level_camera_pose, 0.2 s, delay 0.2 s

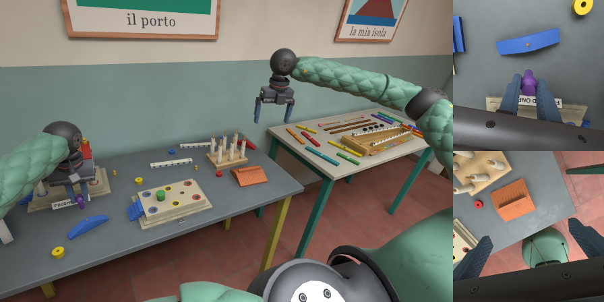R 207 384 861, 0 100 0, 98 0 21, 110. L -393 563 566, 0 100 0, -92 0 -38, 22. Camera 651, 5 53 85, 100 -9 0
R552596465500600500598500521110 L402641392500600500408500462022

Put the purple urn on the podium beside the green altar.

L425633400500600500408500462000
